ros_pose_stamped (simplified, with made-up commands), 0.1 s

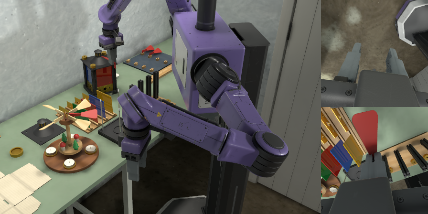R 361 -317 225, 0 -2 -100, -88 -47 1, 2. L 329 430 271, 0 0 -100, -43 -90 0, 46. Base. Camera 400 1203 986, -14 -82 -55, -99 15 2
right_pose: {position: {x: 0.3607, y: -0.3174, z: 0.2254}, orientation: {x: 0.856, y: -0.516, z: 0.003, w: 0.009}}
right_gripper: {position: 0.0022}
left_pose: {position: {x: 0.3294, y: 0.4296, z: 0.2707}, orientation: {x: -0.975, y: 0.223, z: 0.001, w: 0.000}}
left_gripper: {position: 0.0458}
base: {forward: 0.0000, left: 0.0000, turn_left: 0.000}

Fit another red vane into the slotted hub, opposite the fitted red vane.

right_pose: {position: {x: 0.4083, y: -0.2489, z: 0.2304}, orientation: {x: 0.906, y: -0.424, z: 0.005, w: 0.002}}
right_gripper: {position: 0.0002}
left_pose: {position: {x: 0.3296, y: 0.4295, z: 0.2706}, orientation: {x: -0.975, y: 0.223, z: 0.002, w: 0.000}}
base: {forward: 0.0001, left: 0.0000, turn_left: 0.000}
